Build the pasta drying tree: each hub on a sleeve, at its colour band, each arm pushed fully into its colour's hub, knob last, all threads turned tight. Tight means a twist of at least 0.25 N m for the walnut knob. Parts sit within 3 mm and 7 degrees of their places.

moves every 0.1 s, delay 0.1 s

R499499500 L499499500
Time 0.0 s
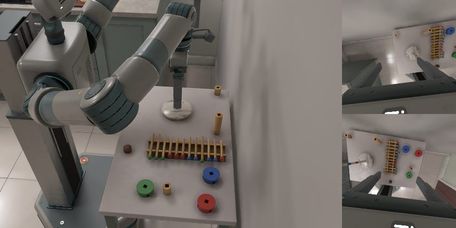C544 R508672456500600500491500400128e467619382 L528666570500600500491500400128e469615630

B496498496
B486492487
B472484474
B459477463
B451474455
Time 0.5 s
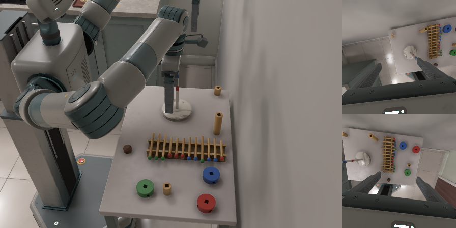C544 R499672447499600499486499401128e457619377 L525668561499600499487499401128e468616624

B448473453
B452474456
R503501503 B460478463
B473485473
B487493486
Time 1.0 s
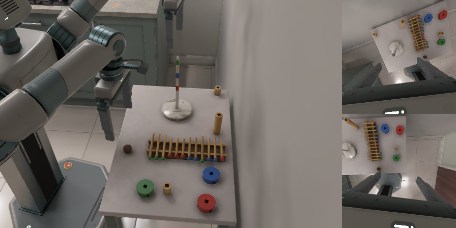C544 R461672420500600500472500404128e411619358 L504666528500600500472500404128e460616600

hold
hold
hold
hold
hold
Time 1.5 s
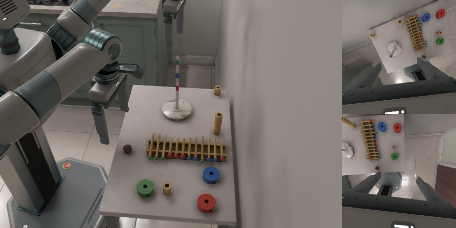C544 R460672419499600500470500404128e404620356 L505667527499600500470500404128e459616597

hold
hold
hold
hold
hold
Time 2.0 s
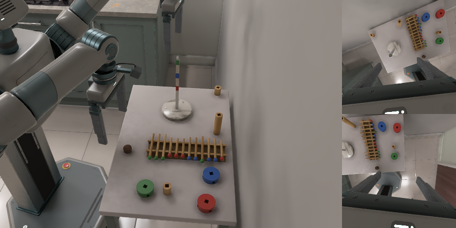C544 R459672418500600500470500405128e404619356 L504667526500600500470500404128e459616597

hold
R498494500 L501503497500497498460
R499488500 L505508495499494496460
R499476500 L511518489498489493460
R499466500 L517526485498486491466
